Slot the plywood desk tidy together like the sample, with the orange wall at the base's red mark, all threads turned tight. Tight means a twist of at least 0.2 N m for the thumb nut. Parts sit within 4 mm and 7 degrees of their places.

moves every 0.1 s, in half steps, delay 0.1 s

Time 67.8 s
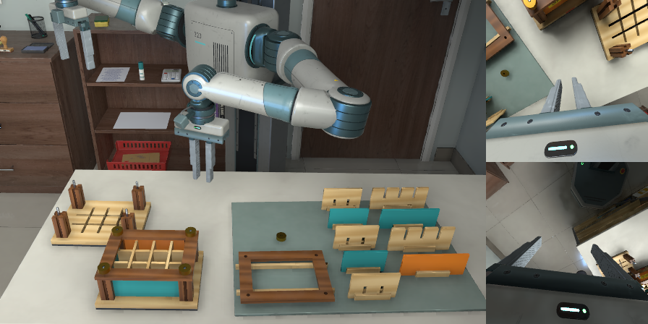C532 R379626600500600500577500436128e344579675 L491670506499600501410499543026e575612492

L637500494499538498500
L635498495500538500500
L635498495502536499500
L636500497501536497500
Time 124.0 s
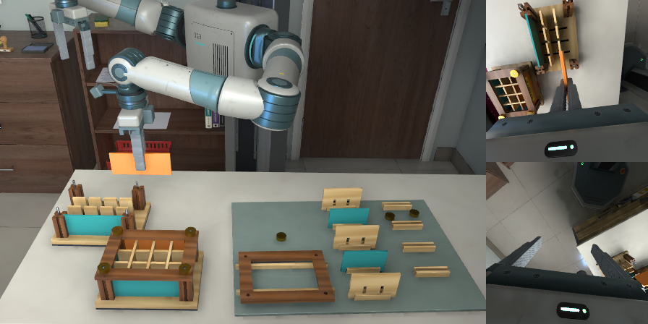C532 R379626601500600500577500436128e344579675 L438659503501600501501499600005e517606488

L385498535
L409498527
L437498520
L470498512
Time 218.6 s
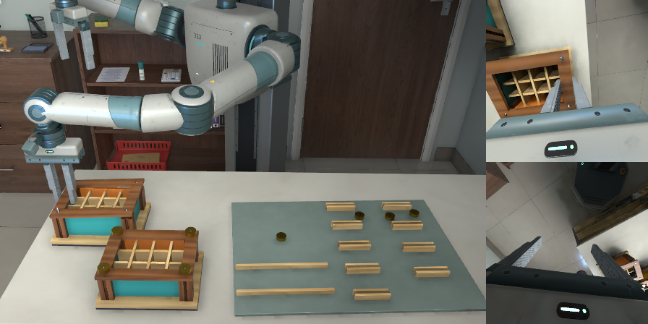C532 R379626601500600500577500436128e344580675 L394682496501600499400501502027e478619505

hold
hold
L503498501500500500500
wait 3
L503498501500500500500
hold
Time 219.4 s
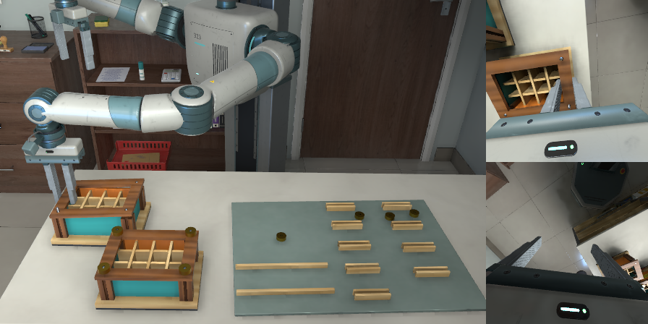C532 R379626601500600500577500436128e344580675 L394682496502600499400502502027e478619505

hold
hold
L503498501500500500513
hold
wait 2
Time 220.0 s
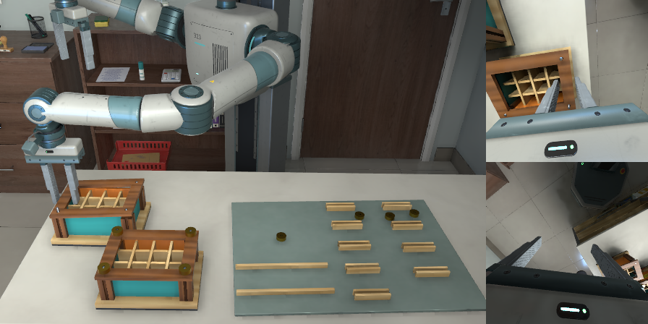C532 R379626601500600500577500436128e344580675 L393682496502600499400502502040e477619505

L503494501501500502500
L501472502502500503500
L503450501
L513438502502502503500
L522444501501506502500
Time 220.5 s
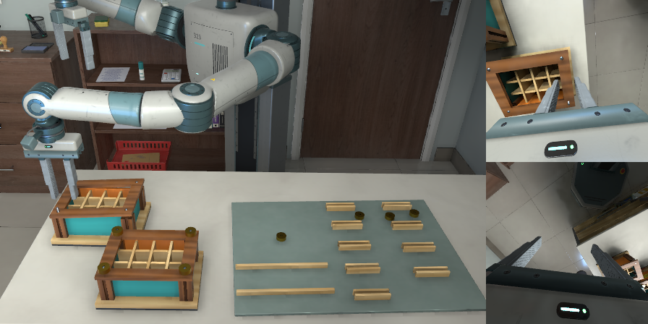C532 R379626601500600500577500436128e344580675 L394674496500600500400500503040e479615504

L528462499500520500500
L529482498500532500500
L528494499500542500500
L525498499500544500540
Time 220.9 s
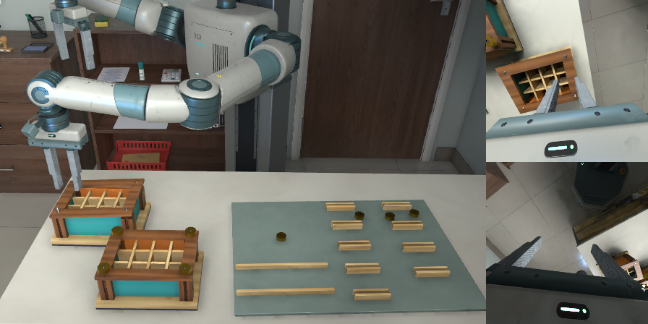C532 R379626601500600500577500436128e344580675 L398671495500600499402500519040e483613501

L523498503500546500540
L522498501500546500540
L522498501500546500526
L522498501502546499500
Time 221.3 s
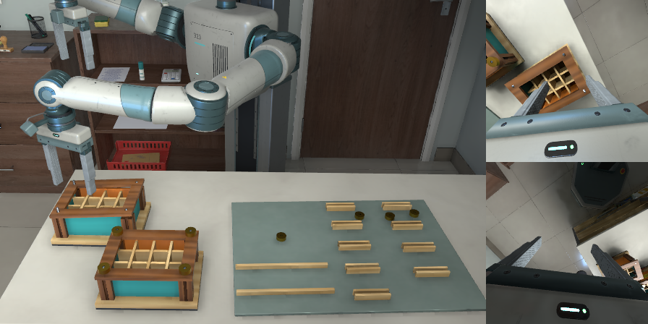C532 R379626601500600500577500436128e344580675 L402671496500600499413500549106e487613499

L521498499502544499500
L521498499500544500500
L521498499500544500500
L522498501500546500500
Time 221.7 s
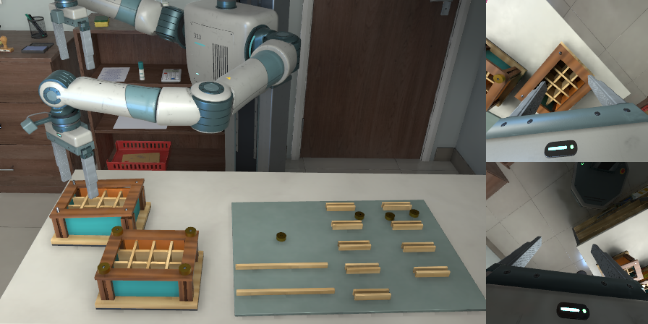C532 R379626601500600500577500436128e344580675 L405671495500600500430500571106e490613497

L522498501500546500500
L521498499500544500500
L521498499500544500500
L522498501500544500500
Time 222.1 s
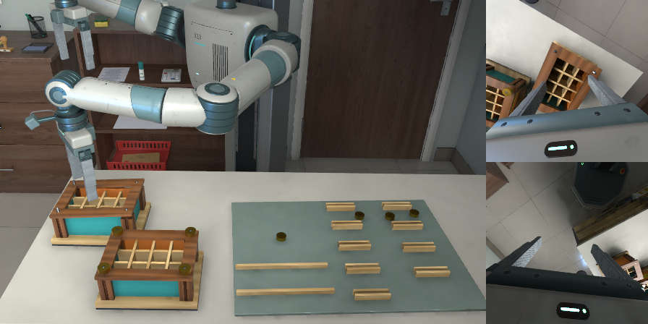C532 R379626601500600500577500436128e344580675 L409671495500600500452500588106e493613496

L524498502500546500500
L526500500502546499500
L526500500502546499500
L525502499500544500500
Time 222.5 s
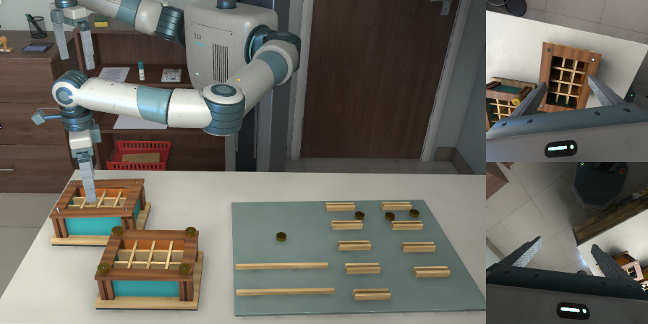C532 R379626601500600500577500436128e344580675 L413671495500600500479500598106e497613494

L521502499500544500500
L519506500500542500500
L513514502500530500500
L510524501
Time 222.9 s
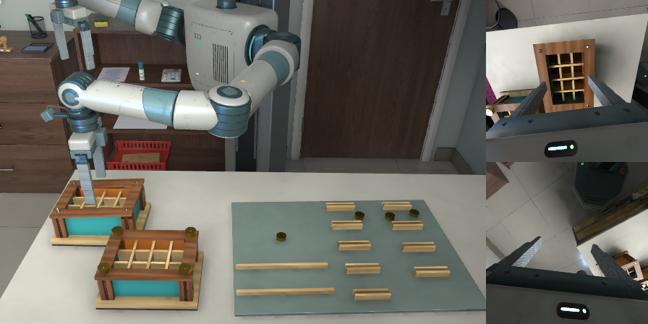C532 R379626601500600500577500436128e344580675 L415672495500600500500500600106e500614493

L505520501
hold
hold
hold
